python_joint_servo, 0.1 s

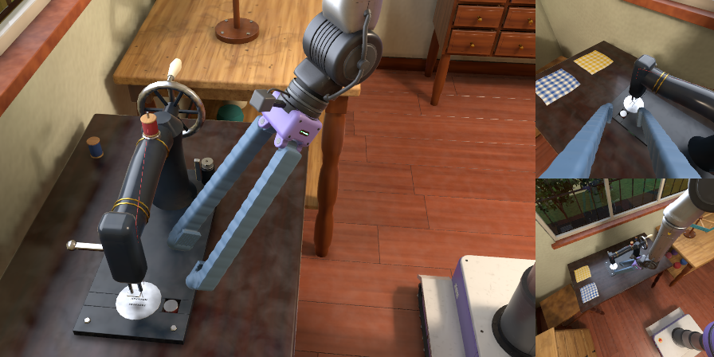R joints 75 65 108 160 32 4, 334 -827 117, 33 -53 -78, -84 -54 0, 66. Torso joints 422. Camera 881 -644 815, -73 -8 -68, -10 99 0
arm.servo_j([1.303, 1.133, 1.884, 2.790, 0.555, 0.061])
arm.gripper.move(0.066)
torso.move(0.422)

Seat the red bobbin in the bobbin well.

arm.servo_j([1.313, 1.081, 1.957, 2.784, 0.567, 0.057])
arm.gripper.move(0.070)
